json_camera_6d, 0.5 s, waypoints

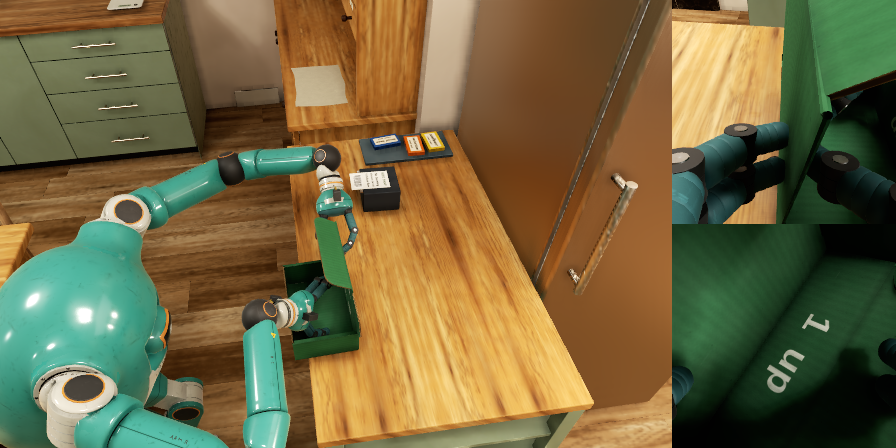R -15 196 1194, 59 4 81, 20 -98 -9, 109, tips 0 -63 146, 12 63 147, -12 63 147. L 13 61 1217, 15 96 -21, -99 14 -8, 2, tips 0 15 142, 12 -4 144, -12 -5 144. Base. Camera 1898, -3 -71 -71
{"right": {"position": [-0.015, 0.196, 1.194], "rotation": [-0.783, -0.213, 0.584, 0.197, -0.976, -0.093], "gripper": 0.109, "thumb": [0.000, -0.063, 0.146], "index": [0.012, 0.063, 0.147], "middle": [-0.012, 0.063, 0.147]}, "left": {"position": [0.013, 0.061, 1.217], "rotation": [0.049, -0.224, -0.973, -0.987, 0.139, -0.081], "gripper": 0.002, "thumb": [0.000, 0.015, 0.142], "index": [0.012, -0.004, 0.144], "middle": [-0.012, -0.005, 0.144]}, "base": [0.000, 0.000, 0.000]}

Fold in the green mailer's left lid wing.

{"right": {"position": [-0.014, 0.204, 1.204], "rotation": [-0.790, -0.231, 0.569, 0.206, -0.973, -0.108], "gripper": 0.125, "thumb": [0.000, -0.079, 0.142], "index": [0.012, 0.063, 0.147], "middle": [-0.012, 0.062, 0.146]}, "left": {"position": [0.014, 0.060, 1.218], "rotation": [0.049, -0.225, -0.973, -0.987, 0.137, -0.081], "gripper": 0.005, "thumb": [0.000, 0.018, 0.143], "index": [0.012, -0.005, 0.145], "middle": [-0.012, -0.006, 0.146]}, "base": [0.000, 0.000, 0.000]}
